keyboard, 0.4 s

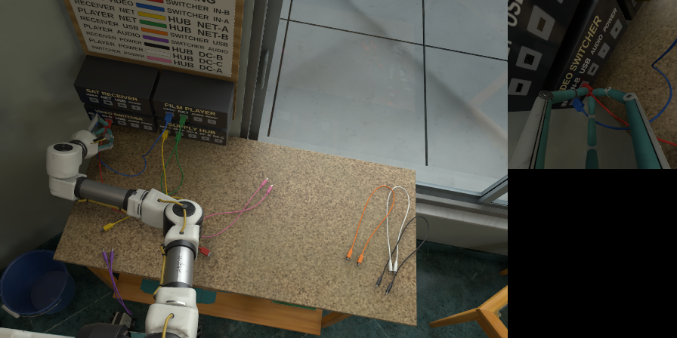R -384 1238 732, 12 67 73, -10 74 -66, 8, tips 0 -16 200, 7 3 200, -7 3 200. Base. Camera 1419, 8 89 44, 100 -8 0

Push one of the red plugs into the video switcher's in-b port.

> a1 f1 s2 x7 index 9 5 1 middle -10 6 2
